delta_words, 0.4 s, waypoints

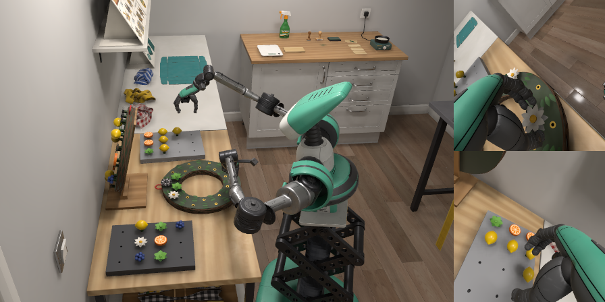R -170 1031 1891, 0 100 0, -100 0 6, 62, tips 15 8 124, 24 85 126, 6 85 126, -10 40 66, -21 39 59. L 52 1164 1517, -2 100 1, -13 1 -99, 40, tips 15 -18 124, 24 -73 125, 6 -74 125, -10 -42 56, -22 -41 51. Base. Camera 1271, 1 56 83, 100 -2 0

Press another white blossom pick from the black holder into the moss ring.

R right 0t500500500i500500500m500500500r500500499l500500500 L right 3 down 18 near 1 tipaway 0 close 14t501489498i498505499m500507498r500500500l500500500
